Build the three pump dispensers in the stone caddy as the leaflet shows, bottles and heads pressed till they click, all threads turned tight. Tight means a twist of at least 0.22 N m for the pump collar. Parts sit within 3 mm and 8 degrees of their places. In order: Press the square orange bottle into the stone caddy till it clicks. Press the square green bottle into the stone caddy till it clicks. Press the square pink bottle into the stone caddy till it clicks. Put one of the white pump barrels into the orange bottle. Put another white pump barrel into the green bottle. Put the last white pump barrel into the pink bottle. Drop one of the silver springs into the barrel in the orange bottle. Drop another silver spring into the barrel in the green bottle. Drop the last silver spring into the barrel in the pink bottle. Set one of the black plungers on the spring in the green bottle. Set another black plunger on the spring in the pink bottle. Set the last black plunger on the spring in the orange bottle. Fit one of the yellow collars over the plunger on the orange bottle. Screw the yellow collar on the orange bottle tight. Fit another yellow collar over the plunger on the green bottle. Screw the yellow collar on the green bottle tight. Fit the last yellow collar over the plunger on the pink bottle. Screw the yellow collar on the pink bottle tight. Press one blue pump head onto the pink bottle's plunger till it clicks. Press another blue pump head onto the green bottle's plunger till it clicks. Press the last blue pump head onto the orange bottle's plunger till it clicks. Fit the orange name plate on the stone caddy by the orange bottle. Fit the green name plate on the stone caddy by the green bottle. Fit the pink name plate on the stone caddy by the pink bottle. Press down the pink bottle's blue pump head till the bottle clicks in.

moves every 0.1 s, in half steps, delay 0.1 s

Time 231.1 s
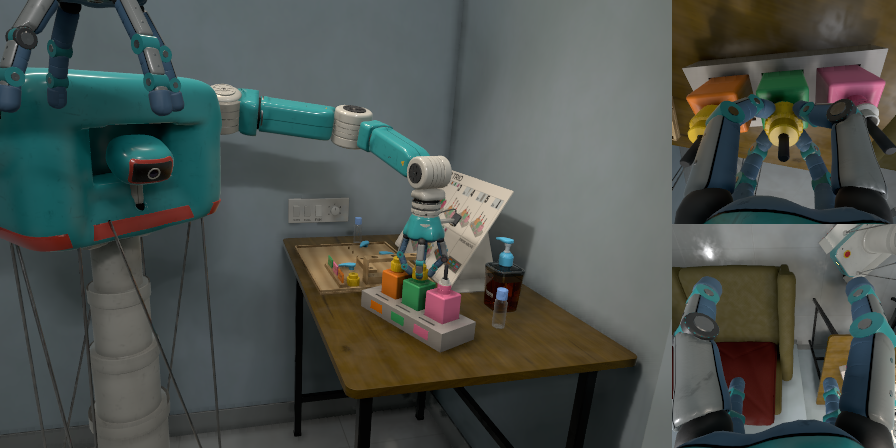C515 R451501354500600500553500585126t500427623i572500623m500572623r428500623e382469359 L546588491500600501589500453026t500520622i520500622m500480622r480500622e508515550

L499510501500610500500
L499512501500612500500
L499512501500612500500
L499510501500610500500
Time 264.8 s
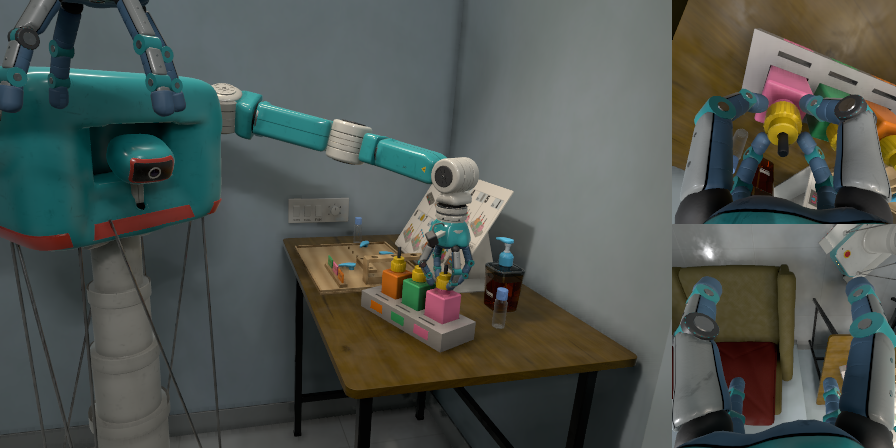C515 R451501354500600500552500585126t500427623i572500623m500572623r428500623e382469359 L556587477500600500407500463044t500528623i528500623m500471623r472500623e506523529

L499496501500390500500
L499496501500392500500
L500496500500392500500
L500496500500392500500
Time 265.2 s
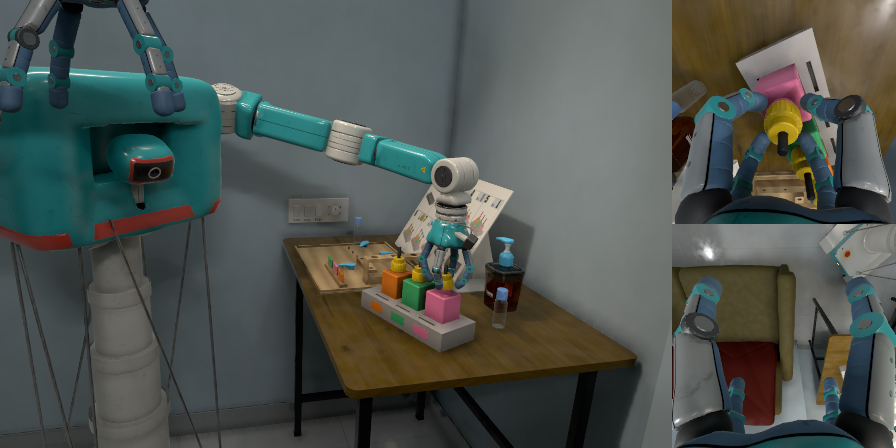C515 R451501354500600500553500585126t500427623i572500623m500572623r428500623e382469359 L556587477500600500463500407044t500529623i529500623m500471623r472500623e506523529

L499496501500390500500
L499498501500390500500
L499498501500392500500e499512499
L497498500500392500500
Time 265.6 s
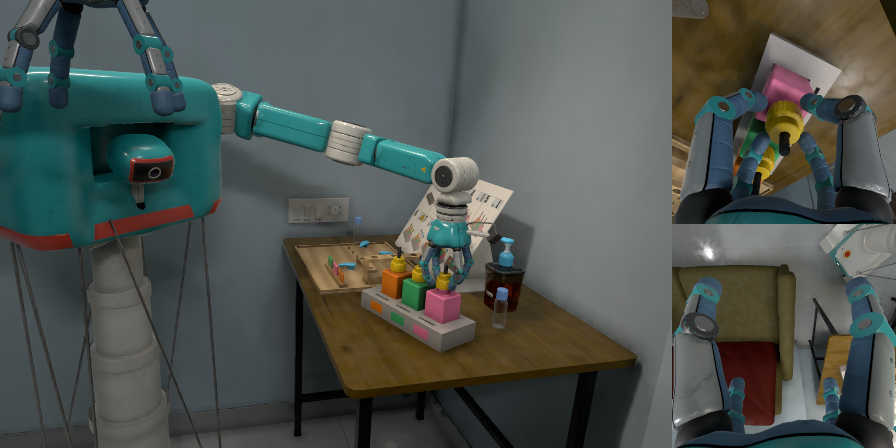C515 R451501354500600500553500585126t500427623i572500623m500572623r428500623e382469359 L556587477500600500544500410044t500529623i529500623m500471623r472500623e506524529

L497498500501392501500
L499496501500392500500
L500496500500392500500
L499498501500390500500
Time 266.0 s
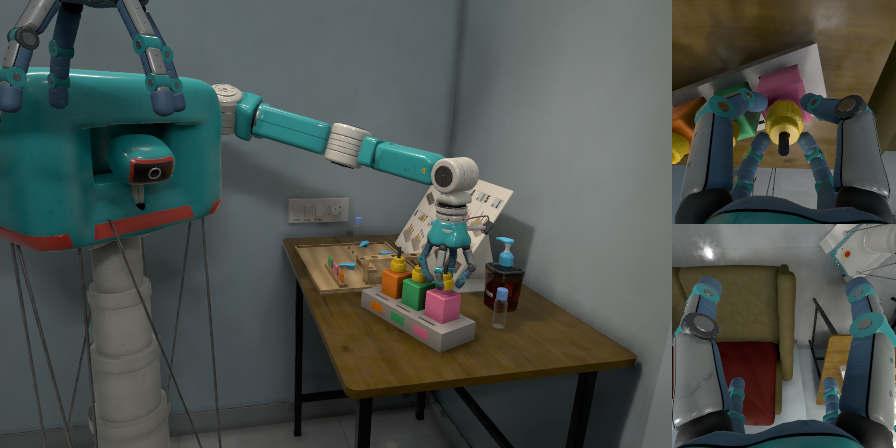C515 R451501354500600500553500585126t500427623i572500623m500572623r428500623e382469359 L556587477500600500596500471044t500529623i529500623m500471623r472500623e505525528

L497498500500392500500
L499498501501392501500
L500496500501392501500
L499496499500398500500
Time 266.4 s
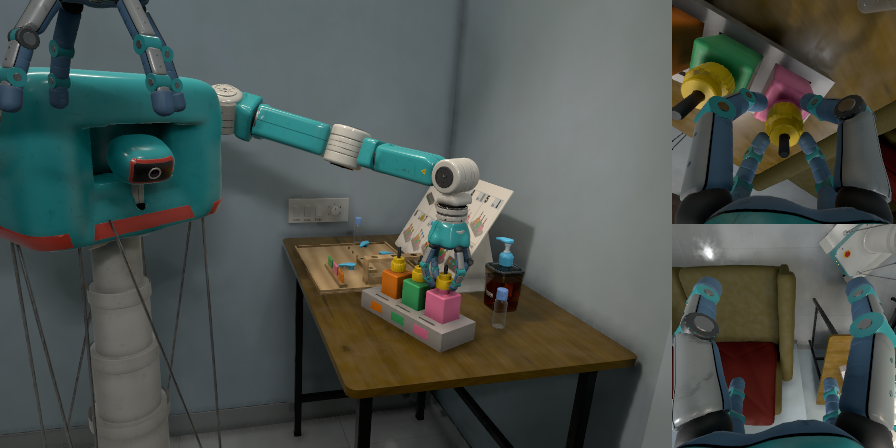C515 R451501354500600500553500585126t500427623i572500623m500572623r428500623e382469359 L556587477500600500586500551044t500529623i529500623m500471623r472500623e505526527

L497496500500438500500
hold
hold
hold
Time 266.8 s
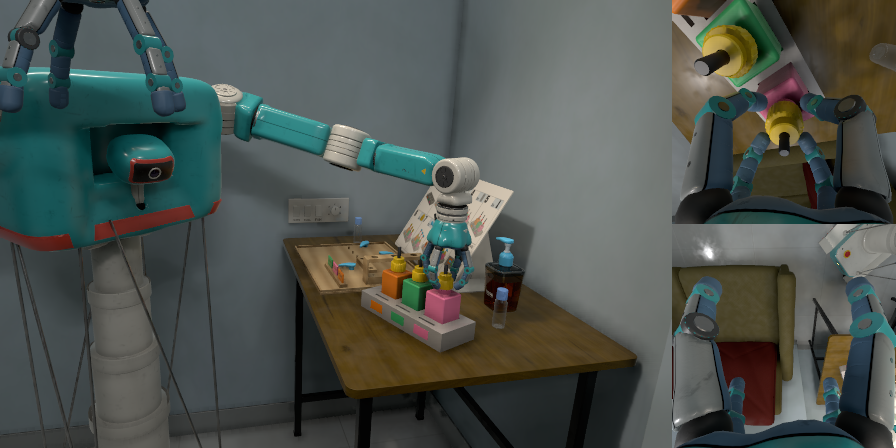C515 R451501354500600500553500585126t500427623i572500623m500572623r428500623e382469359 L556587476500600500569500572044t500529623i529500623m500471623r472500623e505526528

Lt500494500i495500500m500505500r506500500
hold
Lt500494500i495500500m500505500r506500500
Lt500494500i494500500m500505500r506500500
Lt500499500i495500500m500505500r506500500
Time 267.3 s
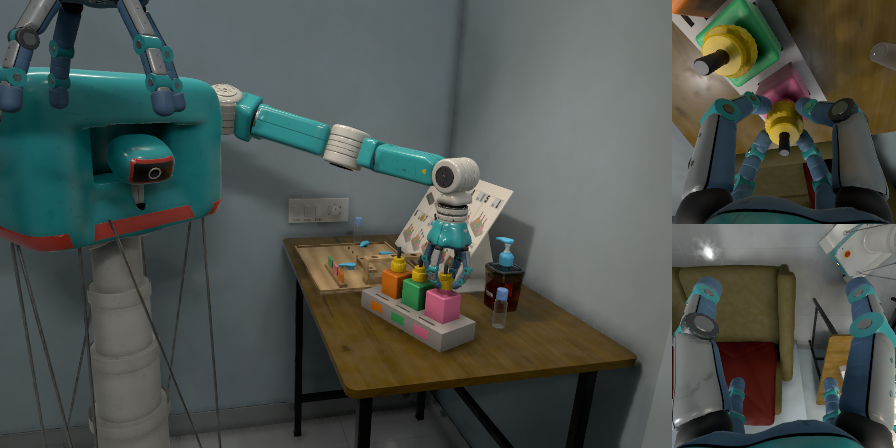C515 R451501354500600500553500585126t500427623i572500623m500572623r428500623e382469359 L556587476500600500569500572032t500522624i523500623m500477623r477500624e505526528

Li494500500m500505500r501500500
Lt500493497i492500497m500507497r508500496
L499498501t500481491i478500488m500521489r523500487
Lt500473484i467500477m500532478r535500476
Lt500471482i464500473m500536474r538500472
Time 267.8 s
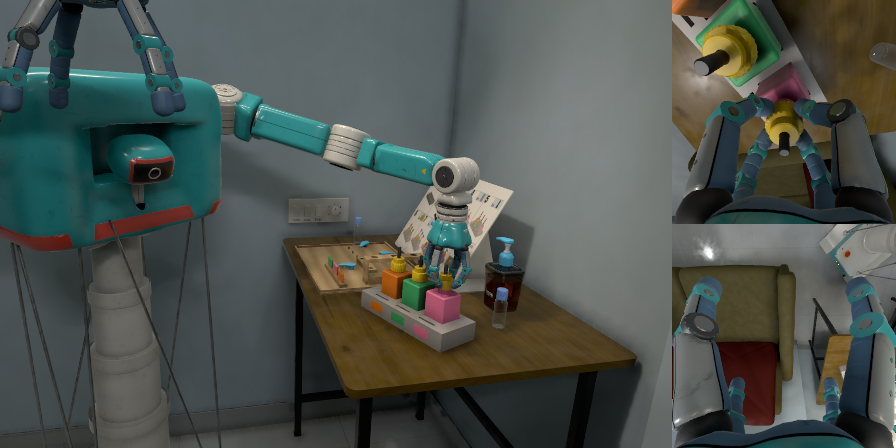C515 R451501354500600500553500585126t500427623i572500623m500572623r428500623e382469359 L556587477500600500569500572027t500521623i520500623m500480623r479500623e505526528

L499500501t500472483
L499508501500504500500t500473483r537500474
L499512501500530500500
L499512501500572500500
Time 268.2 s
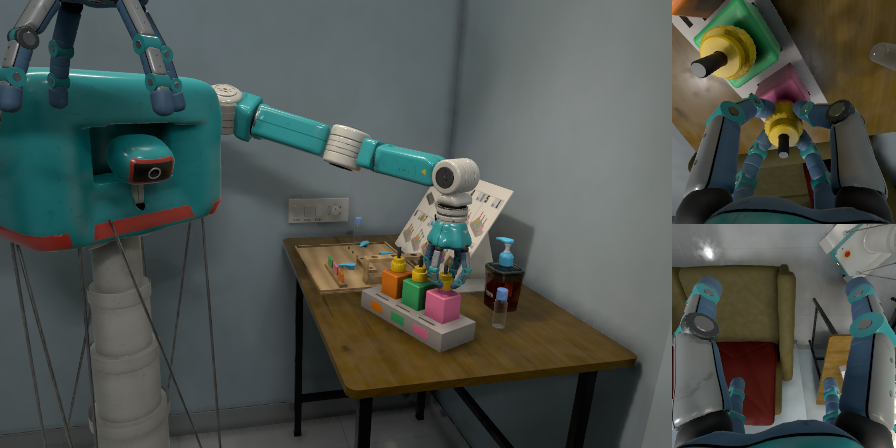C515 R451501354500600500553500585126t500427623i572500623m500572623r428500623e382469359 L556588477500600500572500569026t500520623i520500622m500480622r480500623e505526527

L499512501500600500500
L499512501500610500500
L499512501500608500500
L499512501500608500500
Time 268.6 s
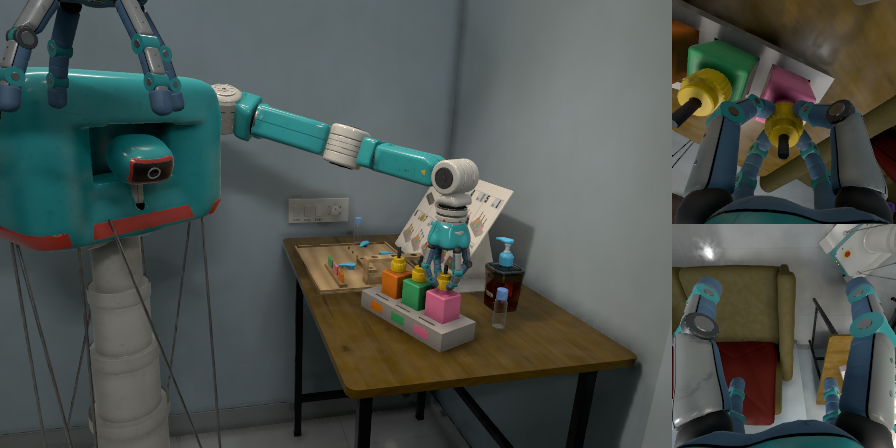C515 R451501354500600500553500585126t500427623i572500623m500572623r428500623e382469359 L556588477501600500600499504026t500520623i520500622m500480622r480500623e505525528

L499512501500612500500
L499512501500612500500
L499512501500612500500
L499512501500610500500
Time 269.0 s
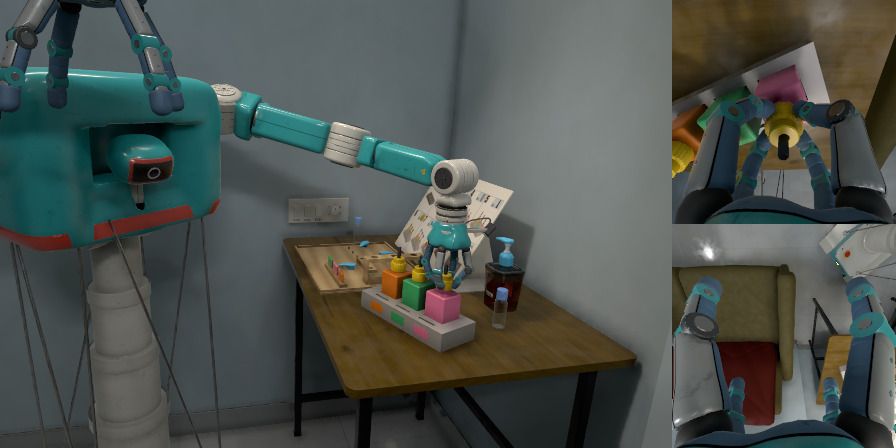C515 R451501354500600500553500585126t500427623i572500623m500572623r428500623e382469359 L556588477501600500570499429026t500520623i520500622m500480622r480500623e505524528

L499512501500610500500
L499512501500610500500e497510497
L499510501500610500500
L499510501500612500500
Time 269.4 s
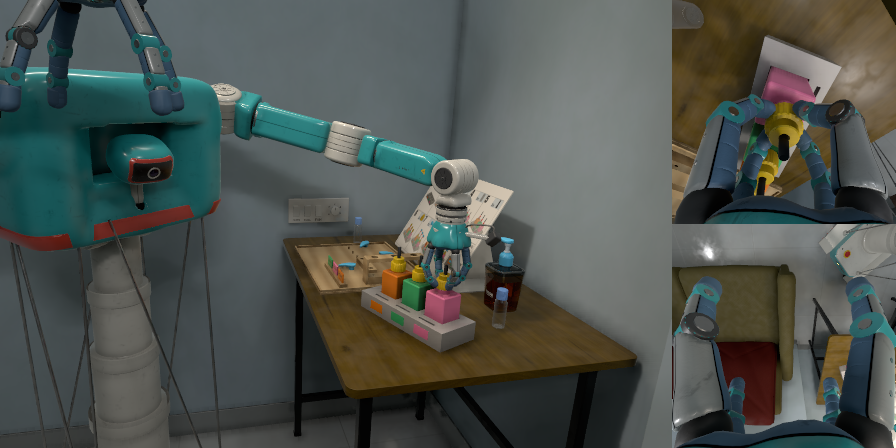C515 R451501354500600500552500585126t500427623i572500623m500572623r428500623e382469359 L556588477501600500496500400026t500520623i520500622m500480622r480500623e505524528

L500512500500610500500
L500512500500608500500
L499510501500610500500
L500510500500610500500
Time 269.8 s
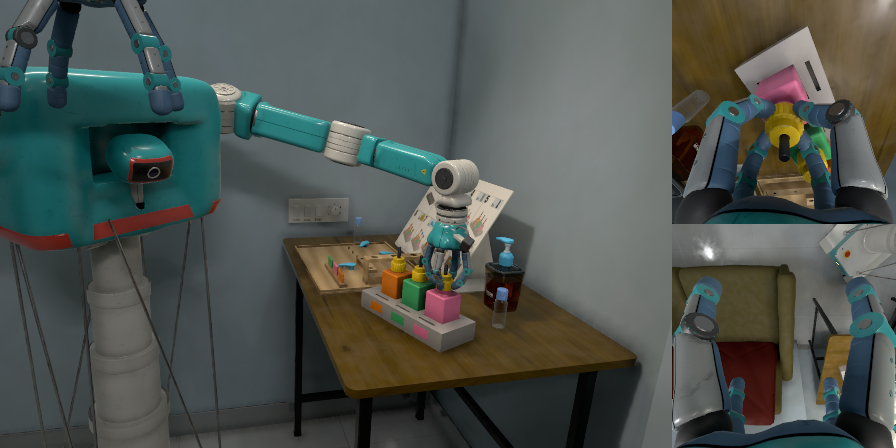C515 R450501354500600500553500585126t500427623i572500623m500572623r428500623e382469359 L556588477500600500423500436026t500520623i520500622m500480622r480500623e506523527

L500510500500610500500
L499510501500612500500
L499510501500610500500
L499510501500610500500
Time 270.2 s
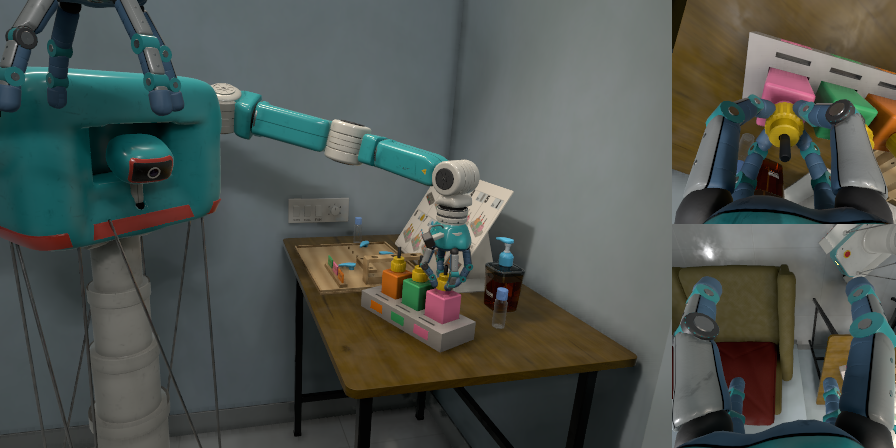C515 R451501354500600500553500585126t500427623i572500623m500572623r428500623e382469359 L556588476500600500401500513026t500520623i520500622m500480622r480500623e506522527

L499510501500584500500
L499510501500542500500
hold
hold
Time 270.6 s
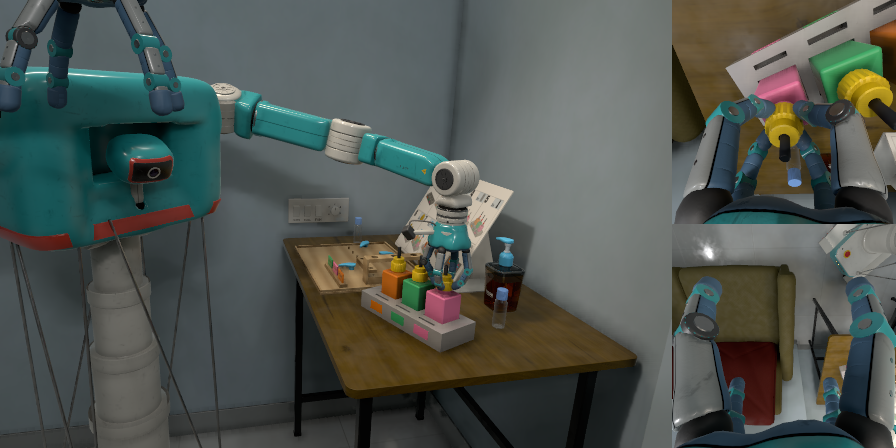C515 R451501354500600500553500585126t500427623i572500623m500572623r428500623e382469359 L556589476500600500418500558026t500520623i520500622m500480622r480500623e506522527

L499504501t500479489i472501483m499528483r529501483
L499500501t500492497i489500496m500511496r511500496
L500496500500498500500t500501500i501500500m500499500r499500500
L499494501500490500500t500502500i501500500m500498500r498500500
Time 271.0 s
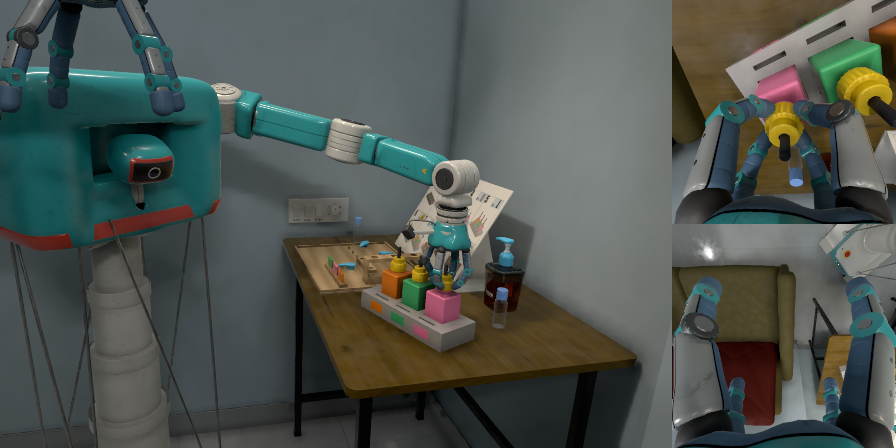C515 R451501354500600500553500585126t500427623i572500623m500572623r428500623e382469359 L556588476500600500418500558028t500521623i521500623m500479623r479500623e506522527

L499496501500452500500t500503500i502500500m500497500r497500500
L499496501500412500500t500503499i503500499m500497499r497500499
L499496501500394500500t500506500i506500500m500494500r494500500
L499496501500390500500t500504500r495500500
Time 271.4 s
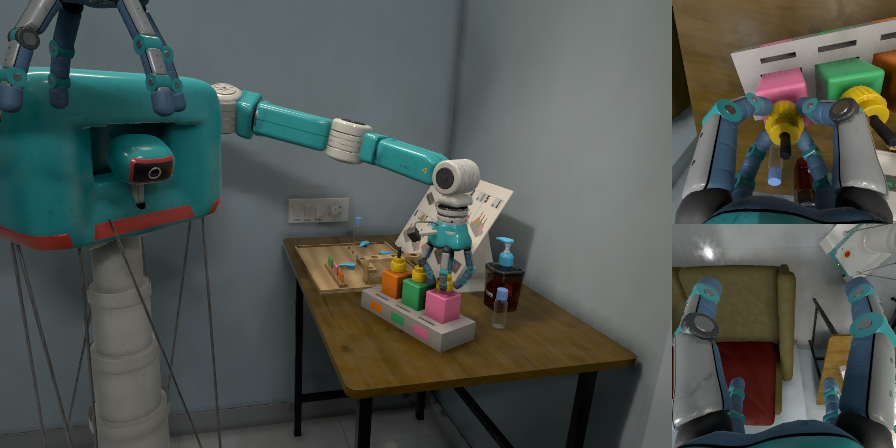C515 R451501354500600500553500585126t500427623i572500623m500572623r428500623e382469359 L556588476500600500401500516035t500525623i524500623m500476622r476500623e506522528

L499496501500390500500t500503500
L499498501500390500500e499510501
L499498501500390500500
L497498500500390500500
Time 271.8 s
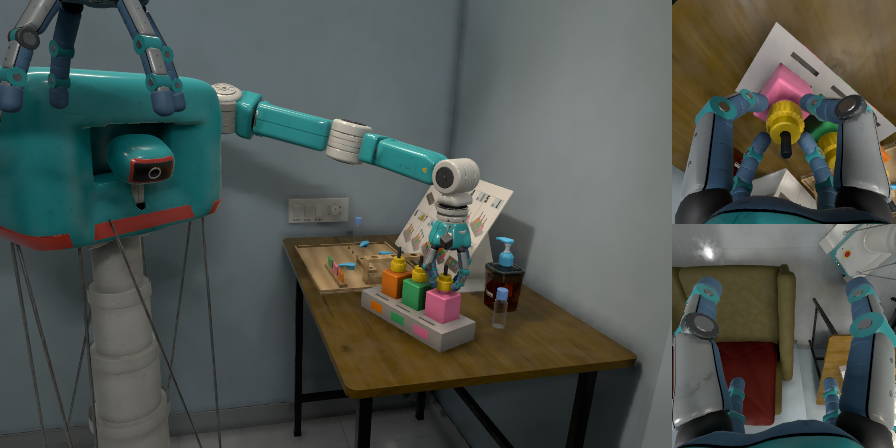C515 R451501354500600500553500585126t500427623i572500623m500572623r428500623e382469359 L556588477500600500422500437043t500529623i528500623m500472623r472500623e506523528

L497496500500392500500
L499496501500392500500
L499496501500392500500
L499498501500390500500
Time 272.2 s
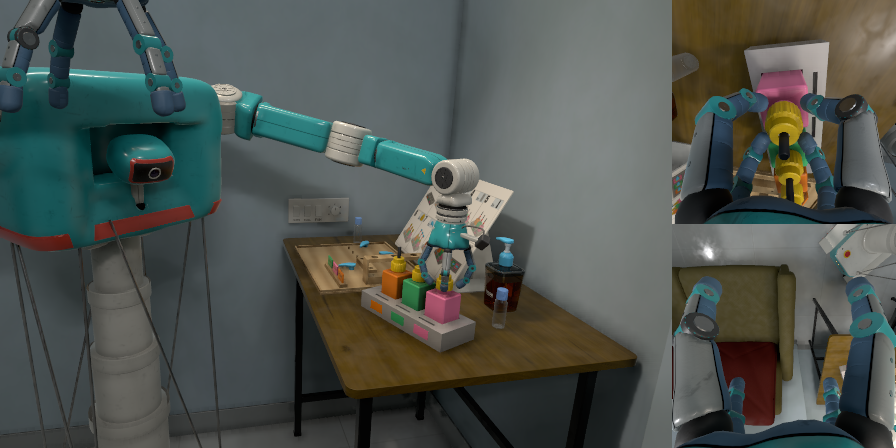C515 R451501354500600500553500585126t500427623i572500623m500572623r428500623e382469359 L556588476500600500493500400043t500529623i528500623m500472623r471500623e506524528

L499498501500390500500
L497498500500392500500
L497498500500390500500
L497496500501392501500e494508497
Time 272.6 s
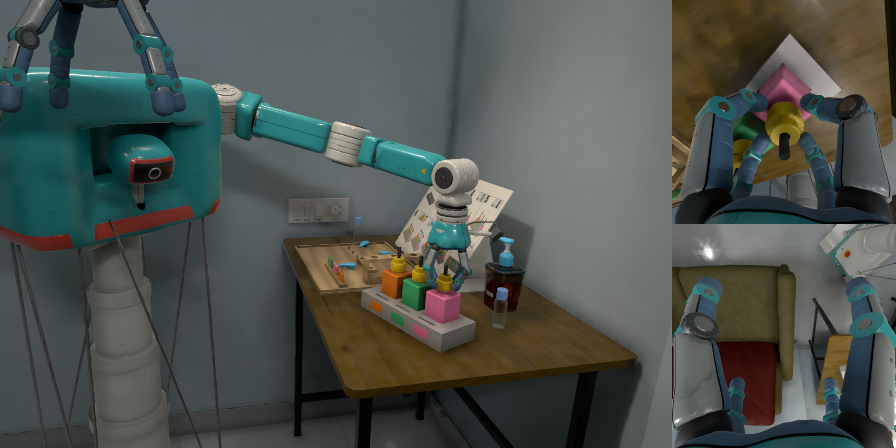C515 R451501354500600500553500585126t500427623i572500623m500572623r428500623e382469359 L556588476501600500570499429043t500529623i528500623m500472623r471500623e506524528

L499496501501392501500
L499498501500392500500
L499498501500390500500
L499496501500390500500
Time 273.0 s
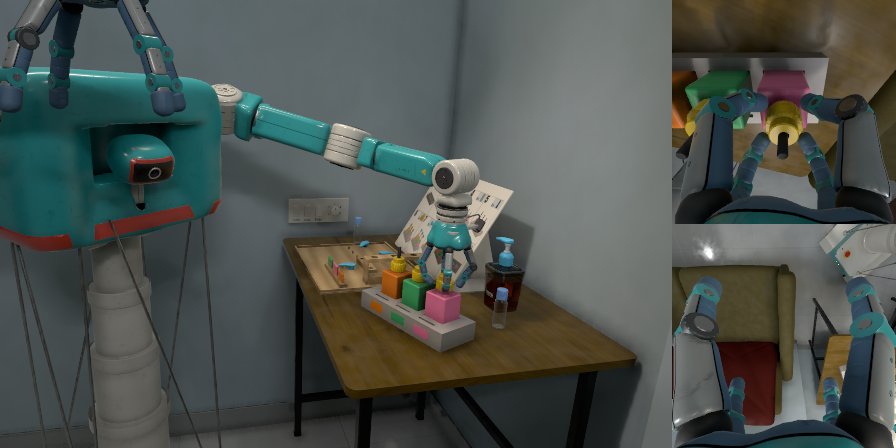C515 R451501354500600500553500585126t500427623i572500623m500572623r428500623e382469359 L556588476500600500600500503043t500529623i528500623m500472623r471500623e505526528

L499496501500390500500
L499498501500398500500
L499498501500436500500
hold
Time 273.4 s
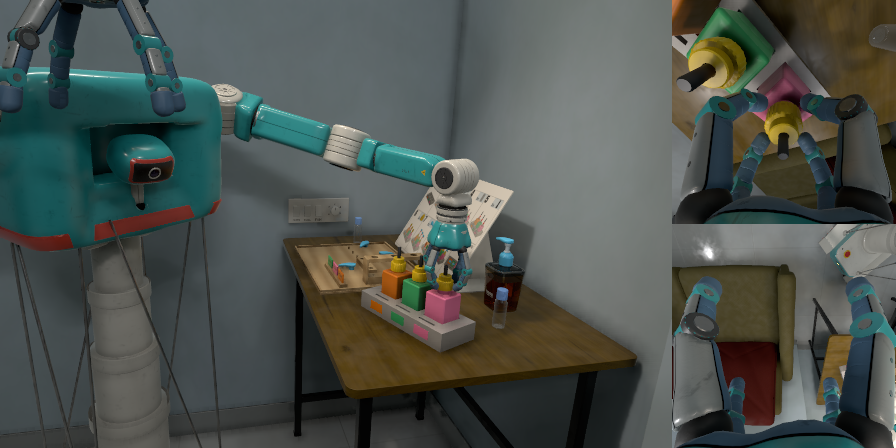C515 R451501354500600500553500585126t500427623i572500623m500572623r428500623e382469359 L556588477500600500570500571043t500529623i528500623m500472623r471500623e505526528

hold
hold
Lt500496500i495500500m500504500r505500500
hold
Lt500496500i495500500m500504500r505500500
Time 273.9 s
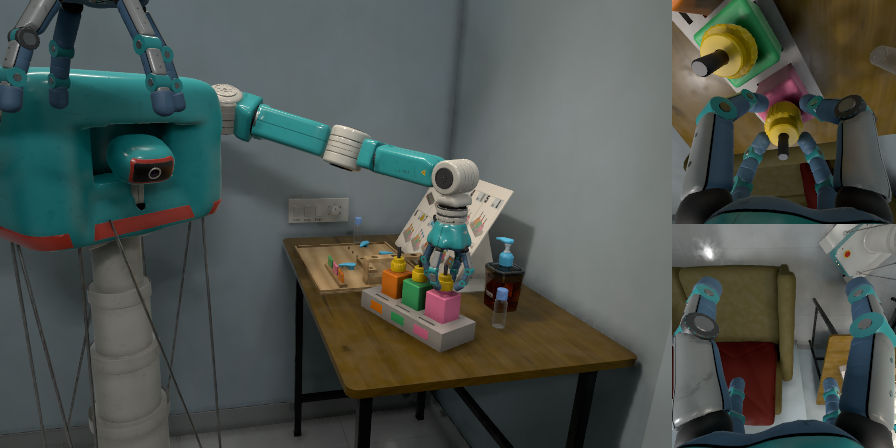C515 R451501354500600500553500585126t500427623i572500623m500572623r428500623e382469359 L556588477500600500567500574038t500526623i525500623m500474623r474500623e505526528

Lt500496500i495500500m500504500r505500500
Lt500496500i495500500m500504500r505500500
Lt500496500i495500500m500504500r505500500
Li500500499m500504500r500500499
Lt500495498i490500496m500508497r509500496
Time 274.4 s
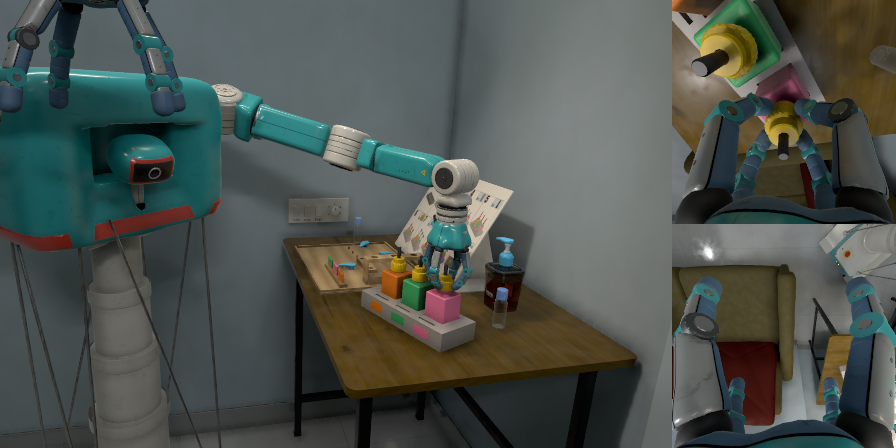C515 R451501354500600500553500585126t500427623i572500623m500572623r428500623e382469359 L556588477500600500567500574030t500522623i522500623m500478623r478500623e505526528

Lt500484492i476500487m500522488r524500487
Lt500476485i465500476m500533477r535500476
L499500501t500475484i463500473m500535475r536500474
L499508501500504500500i464500474m500534476
L499510501500530500500r535500475
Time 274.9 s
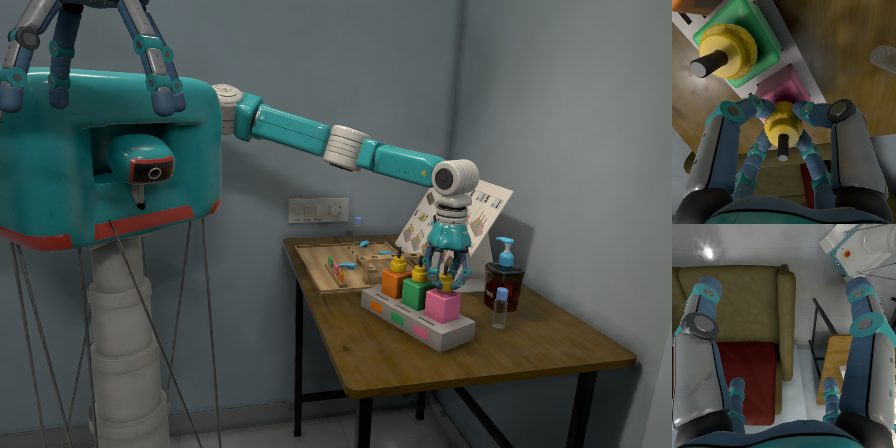C515 R451501354500600500553500585126t500427623i572500623m500572623r428500623e382469359 L556588477500600500568500574026t500519622i520500622m500480622r480500622e505526527

L497510500500572500500
L497510500500600500500
L499510501500608500500
L499510501500610500500
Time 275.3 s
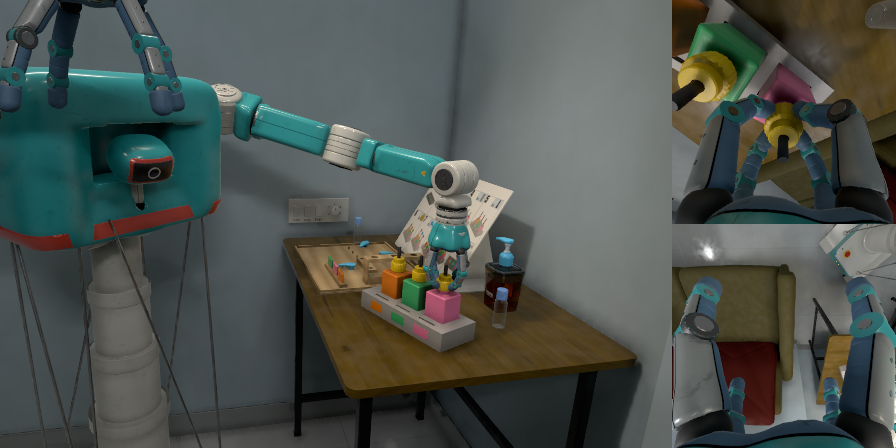C515 R451501354500600500553500585126t500427623i572500623m500572623r428500623e382469359 L556589477501600500596499526026t500519622i520500622m500480622r480500622e505526527

L497510500500612500500
L497510500500610500500
L499510501500612500500
L499510501500612500500
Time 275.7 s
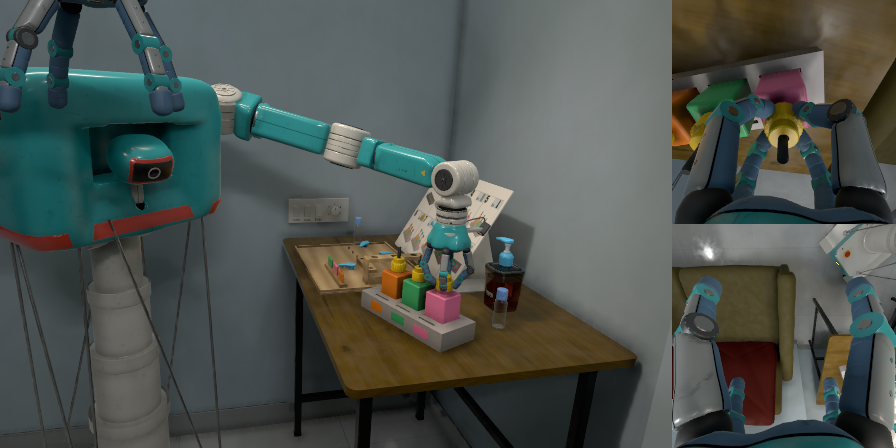C515 R451501354500600500553500585126t500427623i572500623m500572623r428500623e382469359 L556589476501600500585500447026t500519622i520500622m500480622r480500622e505525527

L497510500500612500500e497510497
L497510500500610500500
L499510501500610500500
L499510501500610500500
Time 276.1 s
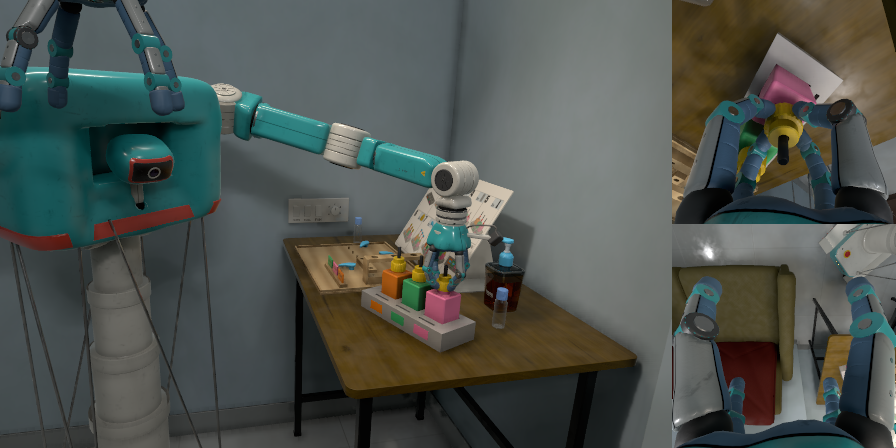C515 R451501354500600500552500585126t500427623i572500623m500572623r428500623e382469359 L556589476501600500517500402026t500519622i520500622m500480622r480500622e505525527

L499510501500612500500
L499510501499610501500
L499510501499612501500
L499510501500610500500
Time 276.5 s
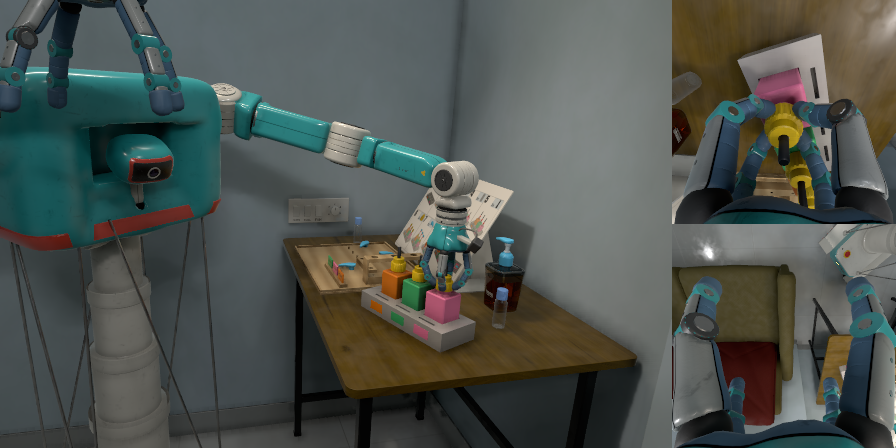C515 R451501354500600500553500585126t500427623i572500623m500572623r428500623e382469359 L556589476500600500439500421026t500519622i520500622m500480622r480500622e505524527

L499510501500610500500
L499510501500612500500
L499510501500612500500
L499510501500612500500
